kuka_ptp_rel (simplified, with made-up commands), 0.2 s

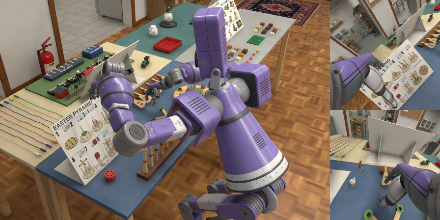R joints 107 39 -83 114 39 -69 93, 558 -24 94, 7 35 -93, 99 -10 4, 31, tips 15 15 125, 15 79 126, 6 44 74, -10 40 66. L joints 54 104 12 119 100 -79 32, 420 354 340, 0 0 -100, -100 0 0, 96, tips 15 12 123, 21 -106 124, 4 -106 125, -13 -107 122. Torso joints 330. Base. Camera -628 1035 1167, 58 -57 -58, -70 -71 0

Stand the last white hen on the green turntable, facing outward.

R: PTP_REL {A1 0.00, A2 0.06, A3 0.01, A4 0.08, A5 -0.01, A6 0.00, A7 0.02}
R: GRIP(31.6)
L: PTP_REL {A1 0.06, A2 0.01, A3 0.01, A4 0.06, A5 0.01, A6 -0.04, A7 0.05}
SET_base({forward 5.2, left 11.8, turn_left -1.15})
